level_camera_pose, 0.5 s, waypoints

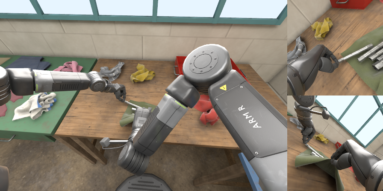R -7 466 286, 11 81 58, 15 -59 79, 0, tips 16 34 124, 21 46 124, 5 44 124, -13 58 120, -27 49 109. L -124 551 449, 15 97 -17, -45 -9 -89, 0, tips 16 -41 123, 17 -52 123, 6 -43 73, -10 -40 65, -21 -39 58. Base. Head 4 46. Camera 1374, 0 75 66, 100 0 0
R498617321511581558515441579000t500500500i500500500m500500500r500500500l500500500 L469638362515597483455491411000t500500500i500500500m500500500r500500500l500500500 B500500500 E500500

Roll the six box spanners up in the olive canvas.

Rt502520493i499489495m500497498r500501500 L479638357516597484460492409000t500505502i499495502m500500502r500500502l500500501
